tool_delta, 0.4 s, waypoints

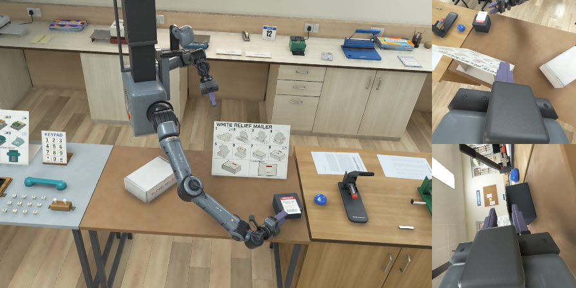R 377 1361 1279, 73 0 69, 0 100 0, 35. L 35 1067 1804, 31 62 -72, -95 22 -22, 0. Base. Camera 1442, 2 59 80, 100 -4 0

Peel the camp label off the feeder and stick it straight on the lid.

R502508540500500500500 L500500500
